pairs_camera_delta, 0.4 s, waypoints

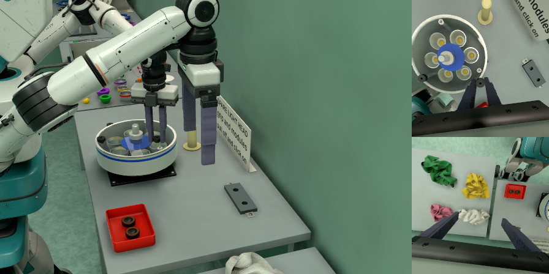R -15 7 972, 0 88 47, -27 -45 85, 128. L -147 2 1507, 0 88 47, 98 9 -16, 25. Camera 866, 0 -88 -47

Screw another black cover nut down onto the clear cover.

R: position x=+0 y=+0 z=+0 | L: position x=+3 y=-7 z=+22 rotation rx=+0.1 ry=-21.5 rz=-11.8 grip=-10
